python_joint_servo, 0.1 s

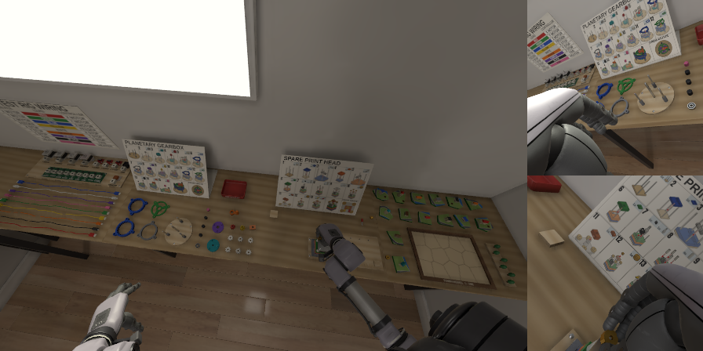R joints -33 10 109 -12 -43 34, 285 -352 105, 0 0 -100, 94 -34 0, 10, tips 15 34 124, 22 61 125, 5 58 125, -11 40 63, -27 37 57. L joints -19 19 133 11 -76 14, 369 319 271, 0 0 -100, -100 0 0, 96, tips 15 12 123, 26 -105 124, 5 -106 125, -16 -106 122, -40 -102 103. Torso joints 762. Base. Head -28 58. Camera 221 -32 961, 47 -25 -85, -47 -88 0
right.servo_j([-0.571, 0.178, 1.901, -0.205, -0.758, 0.600])
right.gripper.move(0.010)
right.move_thumb(0.015, 0.034, 0.124)
right.move_index(0.022, 0.061, 0.125)
right.move_middle(0.005, 0.058, 0.125)
right.move_ring(-0.011, 0.040, 0.063)
right.move_little(-0.027, 0.037, 0.057)
left.servo_j([-0.332, 0.337, 2.328, 0.191, -1.328, 0.236])
left.gripper.move(0.096)
left.move_thumb(0.015, 0.012, 0.123)
left.move_index(0.026, -0.105, 0.124)
left.move_middle(0.005, -0.106, 0.125)
left.move_ring(-0.016, -0.106, 0.122)
left.move_little(-0.040, -0.102, 0.103)
torso.move(0.762)
base.move(0.000, 0.000, 0.000)
head.move(-0.488, 1.013)

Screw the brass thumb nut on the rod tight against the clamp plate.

right.servo_j([-0.501, 0.043, 1.845, -0.518, -0.940, 1.032])
right.gripper.move(0.000)
right.move_thumb(0.016, 0.042, 0.121)
right.move_index(0.021, 0.055, 0.124)
right.move_middle(0.005, 0.056, 0.124)
right.move_ring(-0.011, 0.040, 0.060)
right.move_little(-0.027, 0.037, 0.055)
left.servo_j([-0.331, 0.336, 2.328, 0.191, -1.329, 0.236])
